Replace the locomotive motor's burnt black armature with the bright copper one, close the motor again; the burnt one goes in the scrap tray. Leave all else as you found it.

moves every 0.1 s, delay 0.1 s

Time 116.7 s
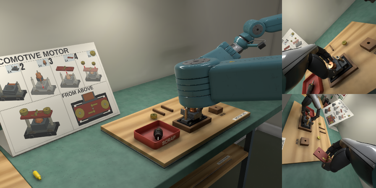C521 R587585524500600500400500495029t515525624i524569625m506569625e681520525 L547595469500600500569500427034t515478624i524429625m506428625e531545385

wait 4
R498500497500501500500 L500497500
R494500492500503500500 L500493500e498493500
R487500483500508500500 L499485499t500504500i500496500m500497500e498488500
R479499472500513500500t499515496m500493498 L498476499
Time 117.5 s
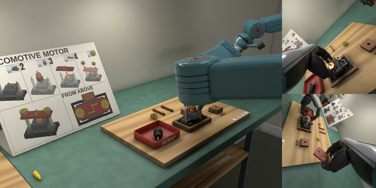C521 R584585521500600500400500500029t515525624i524569625m506569625e678519525 L547592469500600500569500427036t515479624i524428625m506427625e530542385

R473498464500516500500 L492471496500503500500
R470499460500518500500 L482473492500507500500m500499500
R469499459500519500500 L469479486500510500500
R469499459500519500500e448495491 L459486481500514500500
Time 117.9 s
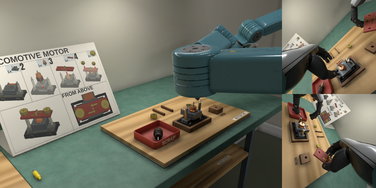C521 R574585506501600500402500522029t513525624i524569625m507570625e667517525 L541581466500600500564500423041t515482624i524425625m507425625e528537381

R469499458500519501500e443495485 L453492478500516500500
R468498458500519501500t502515496i499493499e442497480 L451493478500516499500
R469498459500519500500e443498475 L451493478500517500500
R469499459500519500500e444499469 L451493478500517500500
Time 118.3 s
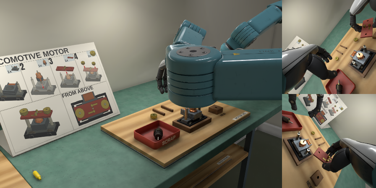C521 R559584486501600500414500552029t514525624i524569625m507570625e637515515 L519577456500600500541500409041t515482624i524425625m507425625e523534361

R471500461500518501500e449502466 L452494478500516500500
R474501465500516501500e457503466 L454494478500516500500
R480504473500512500500 L462495482500514501500
R488506484500507500500 L473497488500510501500
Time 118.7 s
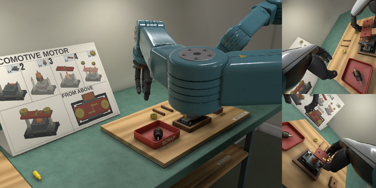C521 R548585471500600500429500570029t514525624i524569625m507570625e618516501 L499574447500600500519500402041t515482624i524425625m507425625e523534354

R495507493500503500500 L486499494500505500500
R499506498500501501500t503515496m499492497 L495499498500502500500
R500503500
R500501500
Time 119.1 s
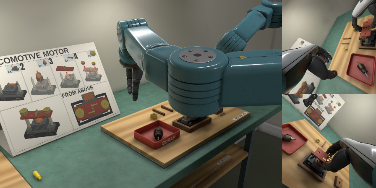C521 R546587469500600500431499573029t515525624i524569625m506569625e615518499 L495574445500600500514500401041t515482624i524425625m507425625e523534355

hold
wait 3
R500501500
R501502500
R501504500
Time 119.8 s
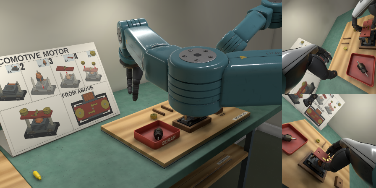C521 R546588469499600500431499572029t515525624i524569625m506569625e615518499 L495574445500600500514500401041t515482624i524425625m507425625e523534355

R501506500
R500505500
R500504500t500515496m500493498
hold
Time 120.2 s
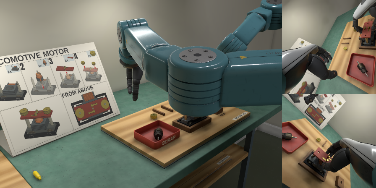C521 R547590469499600500431500572029t515525624i524569625m506569625e615520499 L495574445500600500514500401041t515482624i524425625m507425625e523534355

hold
hold
R500502500
R500504500
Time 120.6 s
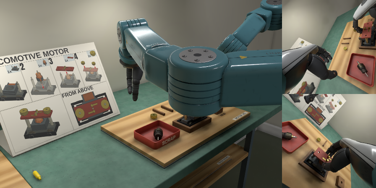C521 R547590469500600500431500572029t515525624i524569625m507569625e615520499 L495574445500600500514500401041t515482624i524425625m507425625e523534355

R500505500
R500505500
hold
hold
